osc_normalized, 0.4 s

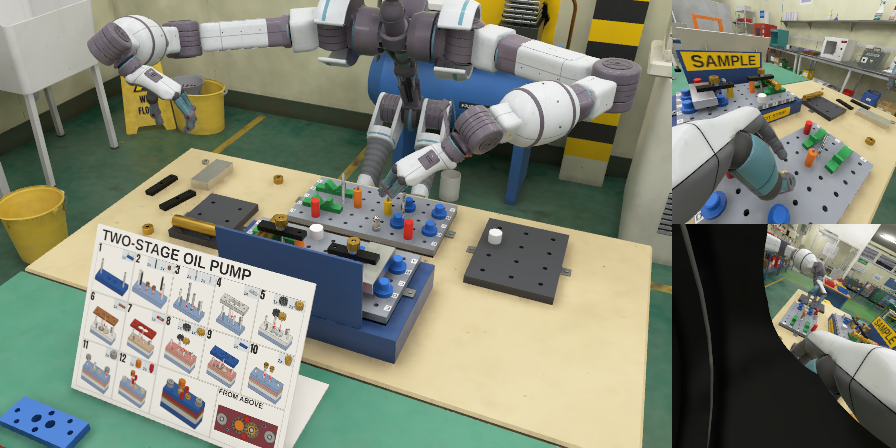R 671 -461 155, -15 0 -99, 4 100 0, 74, tips 22 11 154, 34 105 155, 9 105 155. L 720 168 99, -28 -53 -80, -90 44 2, 14, tips 21 -34 153, 23 -82 155, 9 -56 86. Base. Camera 2013 506 877, -78 -29 -55, -35 94 -1

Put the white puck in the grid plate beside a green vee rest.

[0.000, 0.000, 0.000, 0.000, 0.000, 0.000, -0.24, 0.000, 0.000, 0.000, 0.000, 0.000, 0.000, 0.000, 0.000, 0.000, 0.013, 0.130, 0.242, 0.161, -0.005, 0.189, 0.79, 0.000, 0.000, 0.000, 0.000, 0.000, 0.000, 0.001, 0.010, 0.042, 0.000, 0.000, 0.000]
